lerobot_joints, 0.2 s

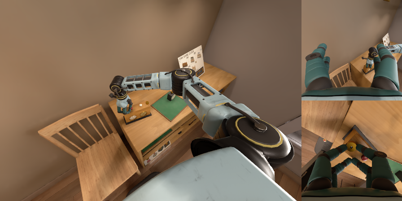R joints 79 28 -94 78 -98 80 -75, 532 -124 131, 0 -1 -100, 58 -81 0, 18, tips 19 -18 131, 19 17 131, -19 6 128, -19 -7 128. L joints 25 55 20 141 -98 66 -75, 436 198 561, 79 -60 -14, -61 -79 -1, 112, tips 19 66 131, 19 -66 131, -19 -66 131, -19 66 131. Torso joints 774. Base. Head -33 48. Camera 120 -42 672, 55 -37 -75, -55 -83 0
{"right_j1.pos": 79.0, "right_j2.pos": 27.6, "right_j3.pos": -93.7, "right_j4.pos": 77.8, "right_j5.pos": -98.1, "right_j6.pos": 79.5, "right_j7.pos": -74.5, "right_grip.pos": 16, "right_thumb_x.pos": 18.5, "right_thumb_y.pos": -17.5, "right_thumb_z.pos": 130.8, "right_index_x.pos": 18.6, "right_index_y.pos": 16.8, "right_index_z.pos": 131.1, "right_middle_x.pos": -18.6, "right_middle_y.pos": 6.1, "right_middle_z.pos": 127.8, "right_ring_x.pos": -18.6, "right_ring_y.pos": -7.0, "right_ring_z.pos": 127.7, "left_j1.pos": 25.3, "left_j2.pos": 55.2, "left_j3.pos": 20.4, "left_j4.pos": 141.1, "left_j5.pos": -98.4, "left_j6.pos": 66.2, "left_j7.pos": -74.9, "left_grip.pos": 100, "left_thumb_x.pos": 18.6, "left_thumb_y.pos": 66.1, "left_thumb_z.pos": 131.0, "left_index_x.pos": 18.6, "left_index_y.pos": -66.1, "left_index_z.pos": 131.0, "left_middle_x.pos": -18.6, "left_middle_y.pos": -66.2, "left_middle_z.pos": 131.0, "left_ring_x.pos": -18.6, "left_ring_y.pos": 66.2, "left_ring_z.pos": 131.0, "t1.pos": 774.4, "forward.pos": 0.0, "left.pos": 0.0, "turn_left.pos": 0.0, "pan.pos": -33.4, "tilt.pos": 48.4}

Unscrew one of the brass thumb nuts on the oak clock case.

{"right_j1.pos": 79.2, "right_j2.pos": 27.6, "right_j3.pos": -93.5, "right_j4.pos": 77.9, "right_j5.pos": -98.0, "right_j6.pos": 79.9, "right_j7.pos": -73.5, "right_grip.pos": 4, "right_thumb_x.pos": 18.5, "right_thumb_y.pos": -16.5, "right_thumb_z.pos": 130.8, "right_index_x.pos": 18.6, "right_index_y.pos": 17.8, "right_index_z.pos": 131.1, "right_middle_x.pos": -18.6, "right_middle_y.pos": 5.2, "right_middle_z.pos": 127.8, "right_ring_x.pos": -18.6, "right_ring_y.pos": -8.0, "right_ring_z.pos": 127.7, "left_j1.pos": 25.2, "left_j2.pos": 55.1, "left_j3.pos": 20.5, "left_j4.pos": 141.1, "left_j5.pos": -98.4, "left_j6.pos": 66.2, "left_j7.pos": -75.0, "left_grip.pos": 100, "left_thumb_x.pos": 18.6, "left_thumb_y.pos": 66.1, "left_thumb_z.pos": 131.0, "left_index_x.pos": 18.6, "left_index_y.pos": -66.2, "left_index_z.pos": 131.0, "left_middle_x.pos": -18.6, "left_middle_y.pos": -66.2, "left_middle_z.pos": 131.0, "left_ring_x.pos": -18.6, "left_ring_y.pos": 66.2, "left_ring_z.pos": 131.0, "t1.pos": 774.5, "forward.pos": -0.1, "left.pos": -0.1, "turn_left.pos": 0.0, "pan.pos": -33.4, "tilt.pos": 48.4}
